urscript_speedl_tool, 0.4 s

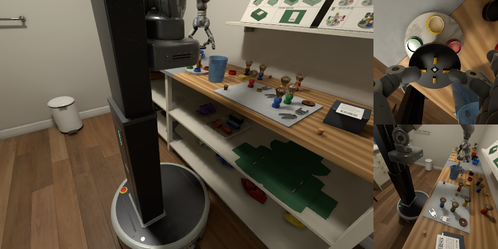R 101 192 1314, 2 100 1, 99 -2 -15, 43, tips 0 -36 158, 30 95 176, 0 30 160, -30 95 177. Base. Camera 1226, 2 55 84, 100 -3 0

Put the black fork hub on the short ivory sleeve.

speedl(in_tool([-0.001, 0.000, 0.034, 0.00, 0.00, 0.00]), a=5)
rq_move(208)
set_thumb([0.000, 0.000, 0.000])
set_index([0.000, 0.000, 0.000])
set_middle([0.000, 0.000, 0.000])
set_ring([0.000, 0.000, 0.000])
set_base([0.000, 0.000, 0.000])
